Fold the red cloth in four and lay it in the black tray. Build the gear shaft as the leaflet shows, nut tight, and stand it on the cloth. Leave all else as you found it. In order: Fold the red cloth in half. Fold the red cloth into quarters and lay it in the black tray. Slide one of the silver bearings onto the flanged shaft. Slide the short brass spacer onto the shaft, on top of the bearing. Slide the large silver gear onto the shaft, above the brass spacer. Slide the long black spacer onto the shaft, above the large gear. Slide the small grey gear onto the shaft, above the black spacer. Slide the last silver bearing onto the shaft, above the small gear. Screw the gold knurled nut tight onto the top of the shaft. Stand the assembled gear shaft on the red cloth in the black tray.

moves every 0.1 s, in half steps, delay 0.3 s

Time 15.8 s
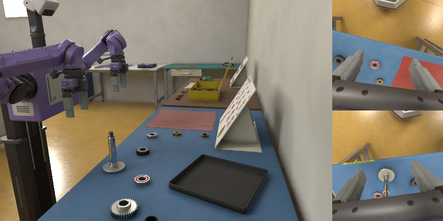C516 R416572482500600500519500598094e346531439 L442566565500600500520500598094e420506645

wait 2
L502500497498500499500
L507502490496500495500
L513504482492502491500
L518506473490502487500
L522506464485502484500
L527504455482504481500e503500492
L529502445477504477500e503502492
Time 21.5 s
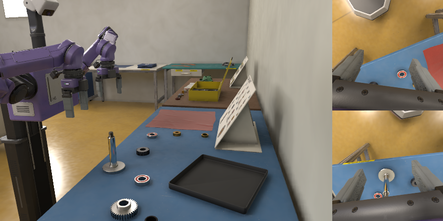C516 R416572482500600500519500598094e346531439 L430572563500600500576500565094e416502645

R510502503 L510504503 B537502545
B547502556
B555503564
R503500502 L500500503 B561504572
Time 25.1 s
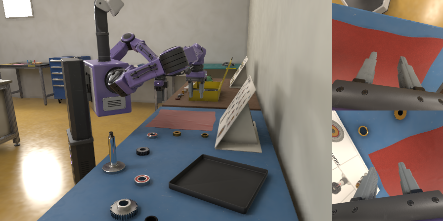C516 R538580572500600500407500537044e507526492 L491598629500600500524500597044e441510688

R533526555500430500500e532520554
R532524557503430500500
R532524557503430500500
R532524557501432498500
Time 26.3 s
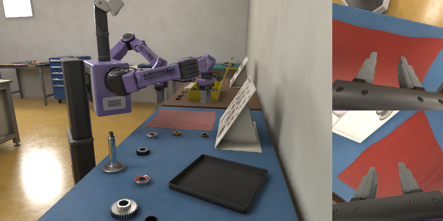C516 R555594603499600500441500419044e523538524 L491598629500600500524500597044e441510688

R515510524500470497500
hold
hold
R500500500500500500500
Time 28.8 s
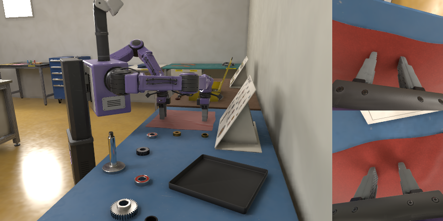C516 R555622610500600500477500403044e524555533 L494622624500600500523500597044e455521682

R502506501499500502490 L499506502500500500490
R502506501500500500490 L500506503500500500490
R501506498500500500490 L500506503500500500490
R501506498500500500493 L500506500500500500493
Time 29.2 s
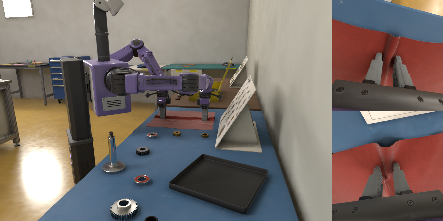C516 R554622610500600500477500403019e524555533 L494622624500600500522500597023e455521682

R501506498499500502495 L500506500500500503494
L500506500500500503495
hold
R501506498500500500500
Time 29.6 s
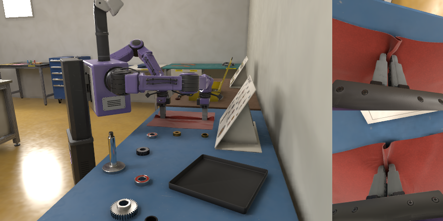C516 R554622610500600500477500403006e524555533 L494622624501600500522500597009e454521682

hold
hold
R503474500 L499474502
R503442500e502476494 L499442502
R502406501e499460494 L502406501e463456512
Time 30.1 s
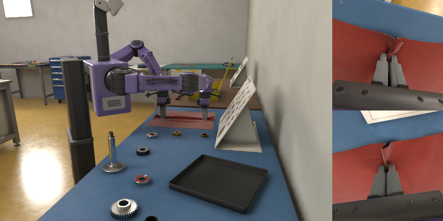C516 R554622610500600500477500403006e524555533 L494622624500600500522500597008e455521682

R499390504503500500500e500452497 L499392504501500498500e456454512
R501384516506500499500e498448503 L502386514506500499500e453452509
R505388529510500497500e496452512 L505388529511500498500e450450503
R511396548515500496500e496462522 L512394547518500496500e452450497
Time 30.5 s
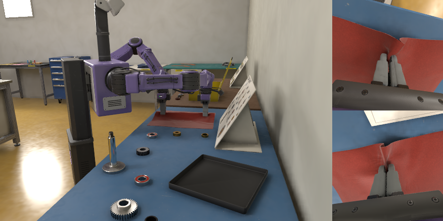C516 R555614610500600500477500403006e524551532 L494614625500600500522500597008e451516683

R516404565524500495500e495472529 L516402565524500495500e454452495
R520414583530500493500e496482535 L520414583530500493500e456458492
R523424593534500491500e495490539 L522424594535500494500e462464491
R521438591534500491500 L523438593536500492500
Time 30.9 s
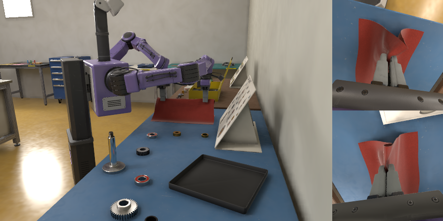C516 R556593614501600506477506403006e524542533 L495594629501600505522494597008e442507684

R518448582530500493500 L521448581532500494500
R513470552519500494500 L513468552521500496500
hold
R502498504504500498500 L501498506
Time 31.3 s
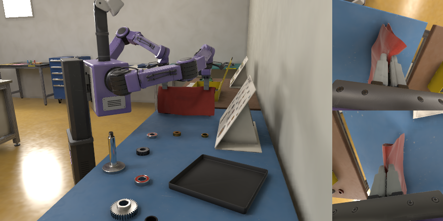C516 R559579630506597525478525406006e523540541 L498579645506597524522475594008e434501683

R500500500
hold
hold
R500500500
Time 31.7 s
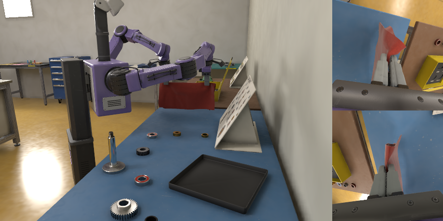C516 R561575637508594533479534408006e522539544 L500575651507594533522466592008e432498682

hold
hold
R496516485 L496516485503500500500
R493540467503500500500 L493540467504500498500
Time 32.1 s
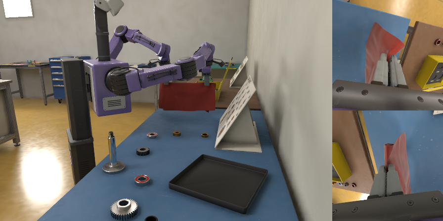C516 R561575637508594534479534409006e522539543 L500575651507594533522466592008e433498682

R487562448506500499500e512538424 L487562448506500499500e539504469
R486570436506500499500e508544413 L486568436506500499500e546508462
R485566434506500499500 L485566434506500499500
R484562435506500499500 L484562435505500496500
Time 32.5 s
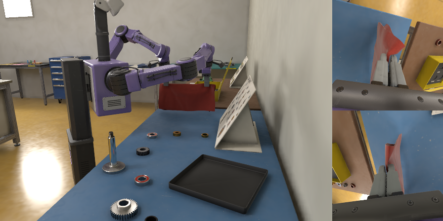C516 R560578635508594534479535409006e523541540 L500578649508594534521465591008e434498680

R483558437506500499500 L483558437504500498500
R483558437506500499500 L483556437504500498500
R484556435506500499500 L484556435504500498500e543516440
R484556435506500499500 L484556435504500498500e543520437
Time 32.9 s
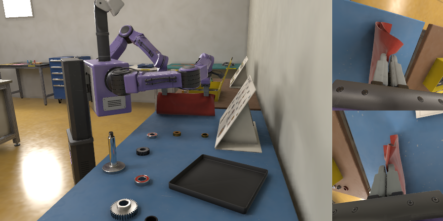C516 R558590623509592538479539410006e524548524 L497590638508592538521461590008e443499672

R484556435 L484556435504500498500e542522434
R486554436504500501500 L484554435504500498500e539524429
R484556435506500499500 L484556435504500498500
R484556435506500499500 L484556435504500498500
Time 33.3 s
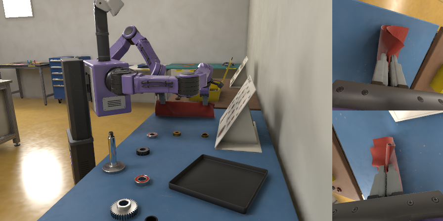C516 R555600611510591541479542412006e521553510 L494600626509591541520458588008e451501660

R484554438504500498500 L486554439506500499500e535542441
R486550442503500500500 L486548442e539554459
R490536460503500500500 L490536460503502500500e532548481
R494518481 Le518526493
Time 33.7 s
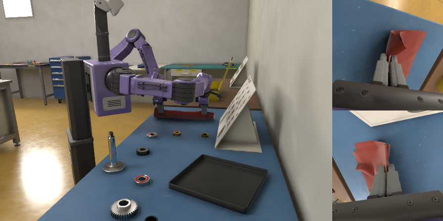C516 R552610600511589544479545413006e516557497 L491611614510589544520455587008e457506646

L498504496
hold
hold
L500500500
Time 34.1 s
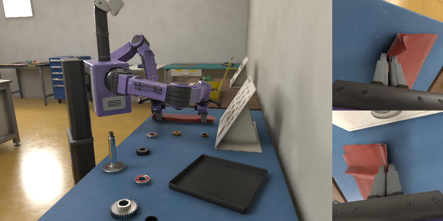C516 R550617591511588546480547414006e511558490 L490618606511588546520453586008e463514641

R500500500500500500518 L500500500500500500516
hold
hold
hold
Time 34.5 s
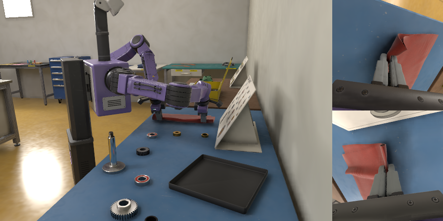C516 R550617591511588546480547414006e511558490 L489617606511588546520453586008e463514641

L500500500
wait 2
L497476490e501502516
L498450486e496494525
L509430494496512505500e492488547
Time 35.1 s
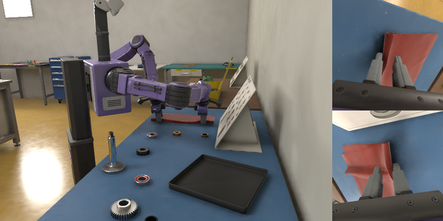C516 R550617591511588546480547414024e511558490 L489618606511588546520453586024e463514641

R498494499 L524430511492526511500
R499476492 L541452526486544519500
R495454486499502502500e489494484 L552476537482556524500
R492434491498510506500e494486491 L557494541479564527500
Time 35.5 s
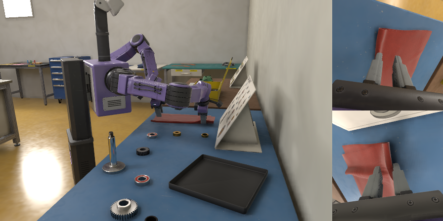C516 R550617591511588546480547414024e511558490 L490609605511589544524454586024e462513645

R482430501499524512500 L559500542478566526520e499558600
R472448514496540519500 L559500542479566524500e495562589
R463474519495554526500 L557498543479566521500e492566580
R457492523493560530500 L559496542477568517500e492574574
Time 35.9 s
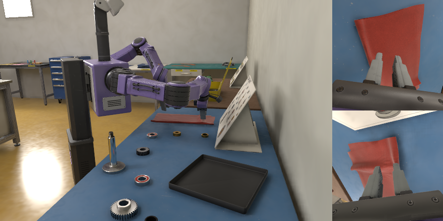C516 R549609590511589545476546415024e509557488 L499604611510595529559470575027e462517663

R456498522493564530520 L559498542476570515500
R455498523493564530500 L559498542476570512500
R456498522494566528500 L559498542474570508500
R456496522493566525500 L560496540474570505500e490564533
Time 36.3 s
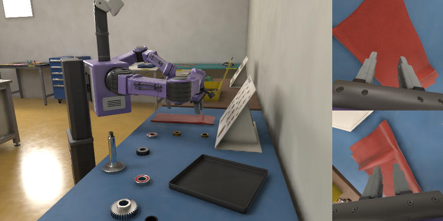C516 R543604593511592538443537427024e512554491 L510604618506599512588490547044e461529678

R456496522493566525500 L557496541475568503500e494560521
R455496523492568524500 L551496536478560503500e504552505
R455496523493568522500 L540498530480550503500e507540498
R456496522491568521500 L524498515488532503500
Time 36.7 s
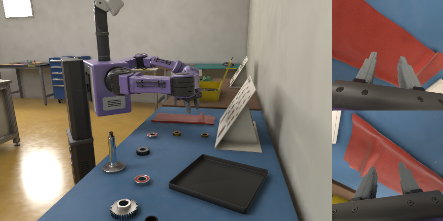C516 R535603597509595530413523456044e515550497 L521603626501600494600499506044e459541686

R456498522491566521500e516478545 L510500507
R461496518491558518500e513478542
R468498516494548515500e510486533
R480498510497530508500e506490519
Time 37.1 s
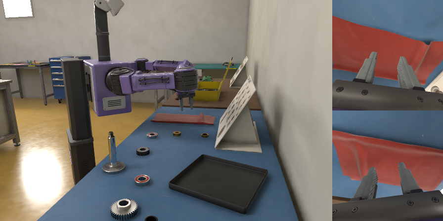C516 R526603601507597522400508496044e519546504 L527603631495598483597501478044e460549687

R491498506499514504500e503496510
Re500498503
hold
hold
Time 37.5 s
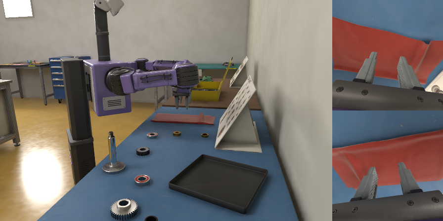C516 R521602604504598517403500522044e521543510 L527603631496598483597501477044e460549686

R502526504 L500524500
R503552510 L499548502500500497500
R503574512500498500500 L499570502
R503574512e506536515 L500572503e495542504
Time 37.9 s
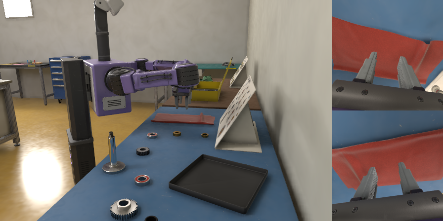C516 R521602604504598517403500523044e521543511 L527603631496599483597501477044e460549686

R503562510e505534516 L499564502
R499548504 L498548499
R499538502 L498536499500498500500
R499530502 L498530499
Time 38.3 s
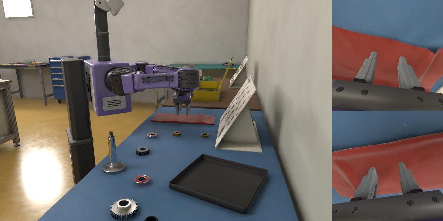C516 R522615606504598517402500522044e522547513 L527615631497599483597500477044e460554687

R500522500 L500522500
hold
hold
R500508500500500500490 L500506500500500500490
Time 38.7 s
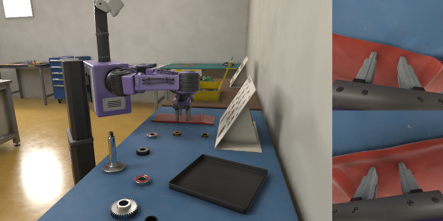C516 R522621607504598517402500522044e522551515 L527621631497599483598500478044e460559687

R500508500500500500490 L500506500500500500490
R500508500500500500490 L500506500500500500490
R501508498499500502490 L502506501499500502490
R503508500499500502490 L502506501499500502490
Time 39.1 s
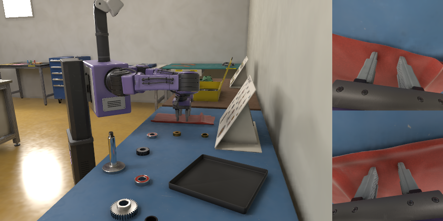C516 R522621607504598517402500522034e522551515 L527621631497599483598499478034e460559687

R503508500500500500490 L502506501500500500490
R503508500500500500490 L502506501500500500490
R501508498500500500492 L500506500500500500493
R501508498500500500493 L500506500499500502493
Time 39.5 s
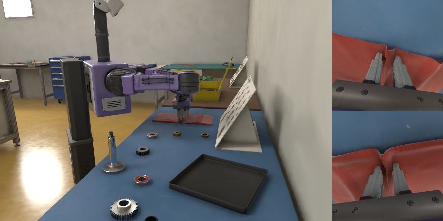C516 R522621607504598517402500522015e522551515 L527621631497599483598500478015e460559686

L500506500500500500495
hold
hold
hold
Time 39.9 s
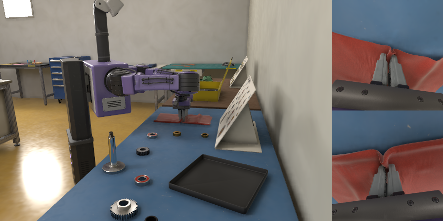C516 R522621607504598518402500522008e522551515 L527621631497599483598499478007e460559687

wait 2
R501478498 L502476501
R501446498e498478496 L502444501
R503408500e496460495 L502406501e501456506
R498388499500500500495e494448495 L499388502
R498380499e492444497 L497378500
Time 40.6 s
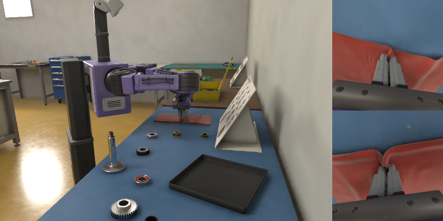C516 R521621606504598518402500522008e522551514 L527621631497599483598499478007e460559687

R500376500e491446498 L499376502
R500378500497500500500e490444503 L502376501
R502378501e489444504 L502378501
R509380504498496496500 L506378505500498497500
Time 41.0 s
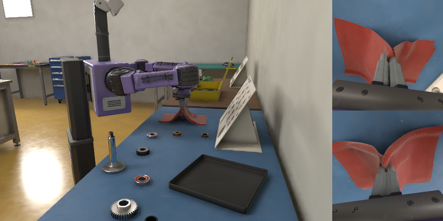C516 R522602607504598518402500522003e521542513 L527602631497599483598499478007e459550687

R521384509499492492500 L514384511499494494500
R541396519498486486500 L530396520498486486500
R561410529497480478500e497468538 L544410531497478478500
R579428538496474472500e502482544 L555426539497474470500
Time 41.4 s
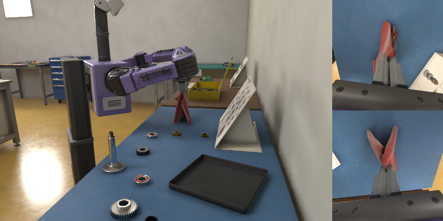C516 R522580607505598517402501521003e519532514 L528580631498599483598499479007e459538686

R589440542497470468500e505492546 L562438544499470469500
R593446543500470467500e506498545 L565444544500470467500
R593446543501470466500e506504542 L566446542500470467500
R593446543504470465500e507510538 L564444541503470467500
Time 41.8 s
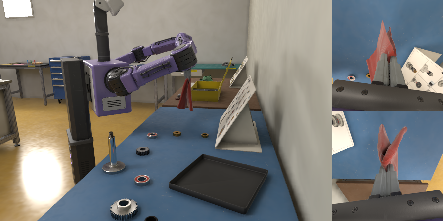C516 R532563611514598517401513510003e518525520 L535563636512598482599487490007e457530685

R593446543504470465500e507512538 L566444542505468466500
R595446544507470465500e506514535 L566446542505468466500e500488493
R593448546507468465500e506516535 L564446541507468468500e504490488
R593446546509468464500e505516534 L564446541510470467490
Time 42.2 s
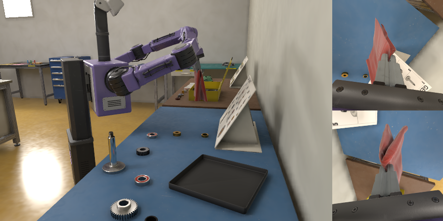C516 R548553619529593521406532491003e519525528 L546553643534593486594467508004e455527685

R592448544510470467500e503516535 L564446538511470468500
R583452540510474470500e501514531 L557452533510472470500
R569462532509478474500e502510527 L547460528508476476500
R543476520506486482500 L528474519505486484500
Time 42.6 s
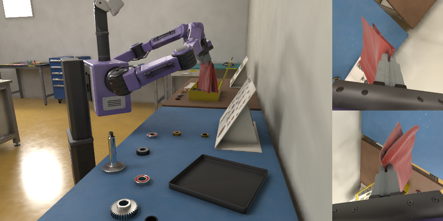C516 R565543628542585531417550475003e520527535 L558543651553585498583449524003e456525683

R521490509 L511488508503494492500
hold
hold
hold
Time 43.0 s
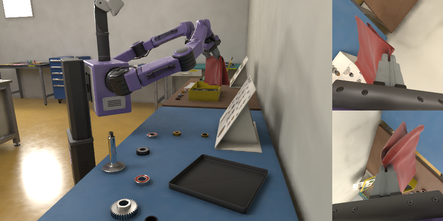C516 R577535634549576542430563467003e520529541 L567535656564576511570436532003e458522678

hold
B500500500
B496500498
B487500492
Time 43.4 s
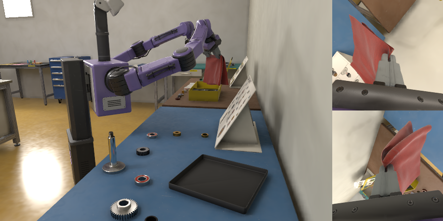C516 R578535634550575543431564467003e520529541 L567534656565575511569435533003e458522678

B475500487
B463500486
B453500484
B444500477
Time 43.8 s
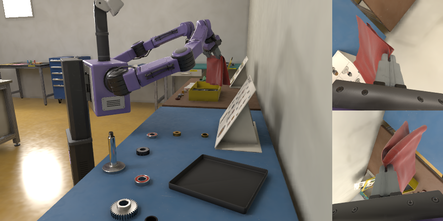C516 R578536631550576542430564468003e517529538 L568535653565575509570436531003e458522677

R497498498 B438500472
L498500499 B434500468
B433500465
B433500463
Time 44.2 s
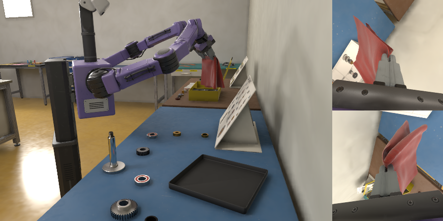C516 R563535610553576538428564474003e496529523 L555535633566575505572435526003e448522666

B436500464
B442500465
B450500469
B459500473
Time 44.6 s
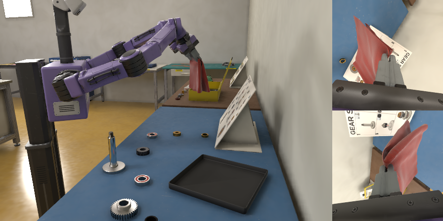C516 R539535584557575532426564481003e464529504 L533534608566575498574435518003e430522652

B469499480
B481499487
R505504504 L504506508 B494499492
B506499489
